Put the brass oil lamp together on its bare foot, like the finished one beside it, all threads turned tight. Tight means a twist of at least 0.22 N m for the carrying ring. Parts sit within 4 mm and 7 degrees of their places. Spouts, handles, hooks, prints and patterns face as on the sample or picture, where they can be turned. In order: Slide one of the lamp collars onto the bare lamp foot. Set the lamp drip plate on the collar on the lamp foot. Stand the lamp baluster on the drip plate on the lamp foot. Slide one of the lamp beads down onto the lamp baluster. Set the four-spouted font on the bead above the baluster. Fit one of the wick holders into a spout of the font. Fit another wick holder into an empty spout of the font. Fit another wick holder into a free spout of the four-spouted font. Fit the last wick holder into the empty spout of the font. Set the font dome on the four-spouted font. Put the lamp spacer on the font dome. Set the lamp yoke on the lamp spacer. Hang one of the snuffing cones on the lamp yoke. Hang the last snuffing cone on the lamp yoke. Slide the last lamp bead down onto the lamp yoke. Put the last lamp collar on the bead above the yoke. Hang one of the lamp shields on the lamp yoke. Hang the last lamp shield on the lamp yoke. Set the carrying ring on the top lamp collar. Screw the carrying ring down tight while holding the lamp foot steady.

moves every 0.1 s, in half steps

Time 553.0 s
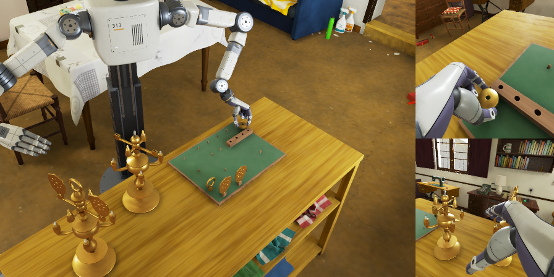C542 R366748511565573524570456443096t515488623i521606624m504606625r487607622l472604602e307738590 L557825641511588455403500476024t515483625i515430626m507456570r490460562l479460556e549730712

L478410477500508500500t501486498i501514497m500500497r500500497l500500498
L458416457500516500500t502485497i502514496m500500497r500500497l501499498
L442428439500522500500t502484497i502515496m500500497r500499497l501499498
L433438428498526500500m500500497l500499498
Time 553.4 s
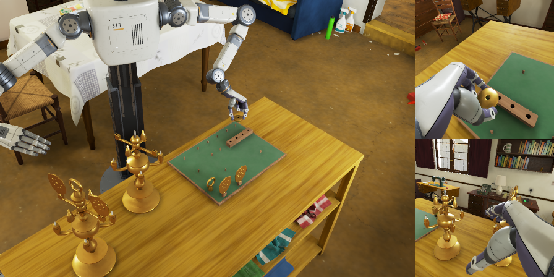C542 R366748511565572524570456443096t515488623i521606624m504606625r487607622l472604602e307738590 L548809632506589454401500487024t516482624i515430625m507456566r490459559l479459553e551722712

L430444428500526500500t501485497m500500497r500499498l500500498
L430442428500526500500
L431442428500526500500m500499498r499499499l500499499
L432442426498528500500
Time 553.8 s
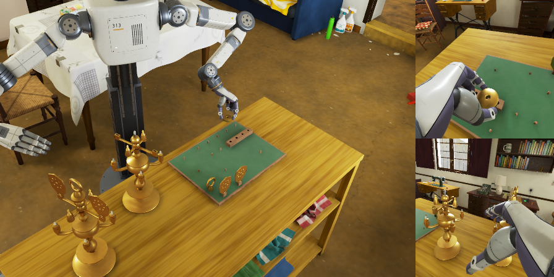C542 R366748511565573524570456443096t515488623i521606624m504606625r487607622l472604602e307738590 L535799619499589454400500503024t516482624i515431625m507456564r490459557l479459552e550729709

L430444426498528500500e494550461
L430444428498526502500r500499499
L430442428500526502500
L432442426500526500500
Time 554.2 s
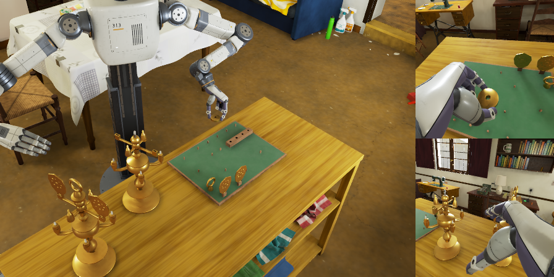C542 R366748511565573524570456443096t515488623i521606624m504606625r487607622l472604602e307738590 L519787602488588455403500524024t516482624i515431625m507455563r490457556l478458551e549740700

L432442426500526500500
L430442426498526500500e485546414
L430442428498526500500
L431444428500526500500
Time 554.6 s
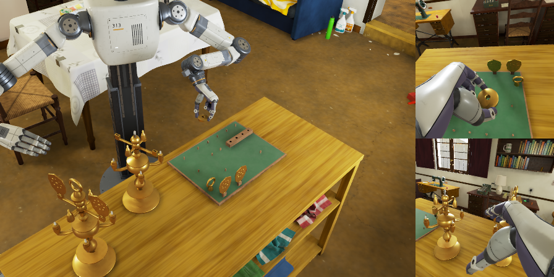C542 R366748511565573524570456443096t515488623i521606624m504606625r487607622l472604602e307738590 L505775588481588457409500541024t516482624i515431625m507455563r490457556l478458551e545750683

L430442426500528500500
L430442426500526500500
L430442426500526500500e473502394
L431442428500526502500e471492398
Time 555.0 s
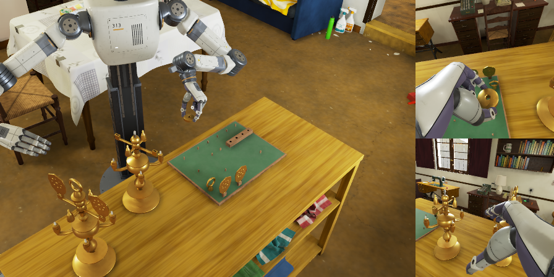C542 R366748511565573524570456443096t515488623i521606624m504606625r487607622l472604602e307738590 L491764573474589462418500557024t516482624i515431625m507455563r490457556l478458551e540754661

L430442428498526502500e469486402
L430442428498526500500
L430442426498526500500
L432442426500526500500
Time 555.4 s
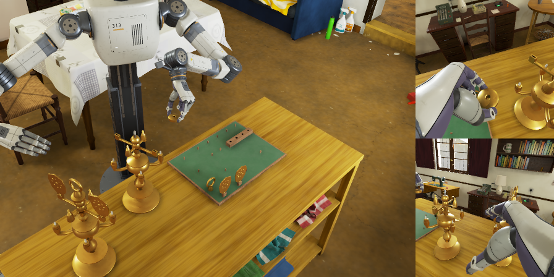C542 R366748511565573524570456443096t515488623i521606624m504606625r487607622l472604602e307738590 L477753558467588467429500571024t516482624i515431625m507455563r490457556l478458551e532751642

L431442428500526502500
L430442428500526500500e456460421
L430444428498526500500e454456426
L428450426498524500500e447458430
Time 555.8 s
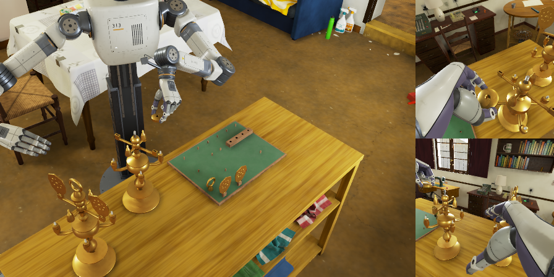C542 R366748511565573524570456443096t515488623i521606624m504606625r487607622l472604602e307738590 L463742544462588474443500582024t516482624i515431625m507455563r490457556l478458551e523743625

L426462423498520502500e441464435
L426480423500514502500
L437494433500510500500
L451504450
